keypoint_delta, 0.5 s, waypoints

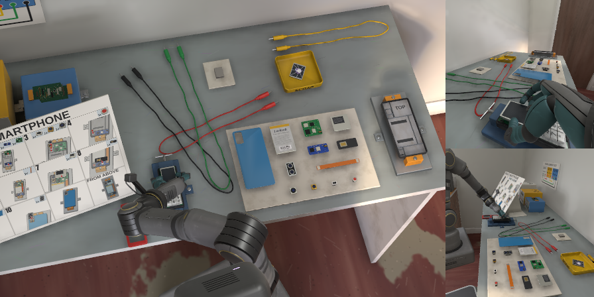R -40 1701 718, -15 71 68, 97 -1 23, 19, tips 13 16 91, 14 60 92, 5 37 56. Camera 1753, 5 90 42, 100 -6 0

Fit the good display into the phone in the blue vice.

R500506501505502500497502498t500501499i500499500m500500500
